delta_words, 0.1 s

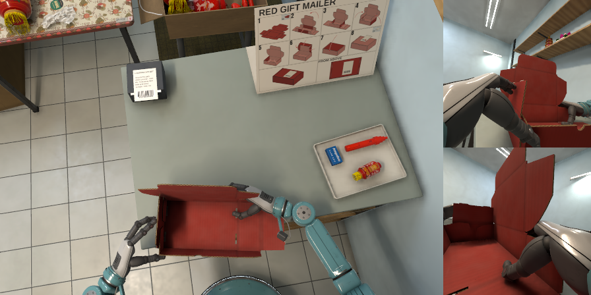R 29 1130 171, -79 59 -16, -50 -47 73, 49, tips 20 19 120, 21 83 126, 4 83 125. L -182 1066 65, 84 34 43, 15 61 -78, 96, tips 15 14 123, 22 -109 123, 4 -106 125. Base. Camera 1952, 0 95 30, 100 0 0

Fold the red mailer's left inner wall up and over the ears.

R left 1 down 20 near 3 tipaway 2 tipright 1 open 13t471486497i501497500m500500500 L right 11 away 16 tipnear 3 cw 2 tipleft 4t500499500i500501500m500500500 B500500500
